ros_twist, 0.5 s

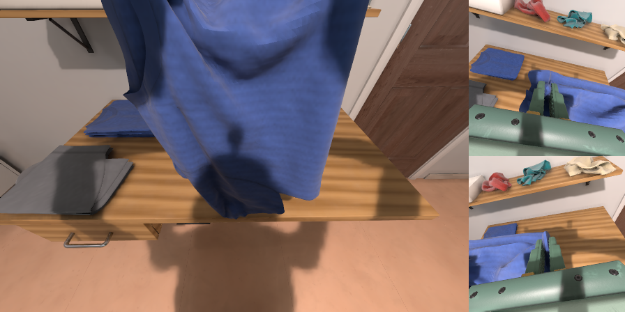R 498 -105 1246, 87 9 -49, 11 -99 0, 10. L 498 102 1240, 86 1 -51, 0 -100 0, 10. Base. Head 0 45. Camera 227 -1 1205, 71 0 -70, 0 -100 0

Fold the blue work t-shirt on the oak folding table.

right_twist: {linear: {x: 0.000, y: 0.000, z: 0.000}, angular: {x: 0.00, y: 0.00, z: 0.00}}
right_gripper: {position: 0.006}
left_twist: {linear: {x: 0.001, y: 0.000, z: -0.001}, angular: {x: 0.00, y: 0.00, z: 0.00}}
left_gripper: {position: 0.005}
cmd_vel: {linear: {x: -0.011, y: -0.022}, angular: {z: 0.000}}
head: {pan: 0.00, tilt: 0.00}
